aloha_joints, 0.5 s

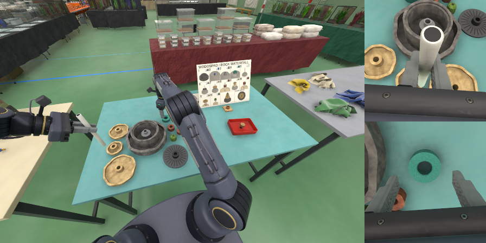R joints -27 59 -41 50 15 79 128, 629 -139 71, 1 0 -100, 78 -62 0, 74. L joints 10 12 -1 89 32 74 84, 477 194 225, 19 -74 -64, -97 -25 0, 15. Torso joints 393. Base. Head -21 47. Camera 47 -28 607, 63 -25 -73, -37 -93 0
[0.168, 0.217, -0.025, 1.561, 0.558, 1.296, 1.458, 0.13, -0.470, 1.031, -0.721, 0.880, 0.261, 1.380, 2.234, 0.67, 0.393, 0.000, 0.000, 0.000, -0.375, 0.820]

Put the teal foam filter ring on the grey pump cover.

[0.168, 0.217, -0.025, 1.561, 0.558, 1.296, 1.458, 0.01, -0.457, 1.074, -0.705, 0.953, 0.273, 1.265, 2.221, 0.67, 0.393, 0.000, 0.000, 0.000, -0.374, 0.820]
